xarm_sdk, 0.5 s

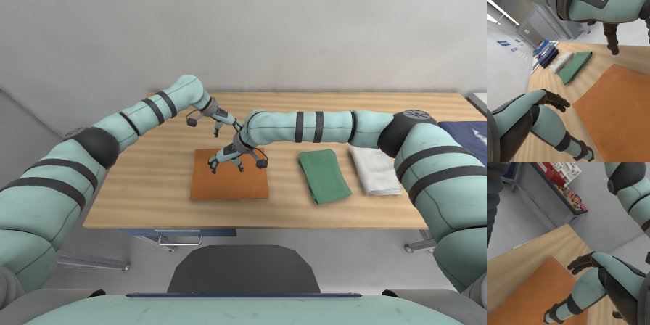R 400 53 939, 0 0 -100, -2 100 0, 75, tips 13 -5 104, 18 83 105, 3 83 105. L 553 58 939, 0 0 -100, -3 100 0, 75, tips 13 4 105, 18 -83 105, 4 -83 105. Base. Head 0 53. Camera 98 0 1432, 56 0 -83, 0 -100 0
right.set_servo_cartesian([400.3, 52.6, 939.4, -180.0, -0.3, -178.6])
right.set_gripper_position(790)
right.move_thumb(12.7, -4.7, 104.3)
right.move_index(17.8, 82.7, 105.1)
right.move_middle(3.1, 82.8, 104.9)
left.set_servo_cartesian([552.7, 57.9, 938.5, -179.9, -0.1, -178.5])
left.set_gripper_position(788)
left.move_thumb(12.7, 4.4, 104.5)
left.move_index(17.6, -83.0, 105.5)
left.move_middle(3.5, -82.7, 104.9)
base.move(0.0, 0.0, 0.0)
head.move(0.0, 52.7)

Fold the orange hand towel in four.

right.set_servo_cartesian([400.3, 53.0, 894.7, -180.0, -0.3, -178.6])
right.set_gripper_position(789)
right.move_thumb(12.7, -4.6, 104.3)
right.move_index(17.8, 82.8, 105.0)
right.move_middle(3.1, 83.0, 105.0)
left.set_servo_cartesian([552.7, 58.4, 894.7, -179.9, -0.2, -178.4])
left.set_gripper_position(785)
left.move_thumb(12.7, 4.4, 104.6)
left.move_index(17.6, -82.4, 105.4)
left.move_middle(3.6, -82.9, 104.9)
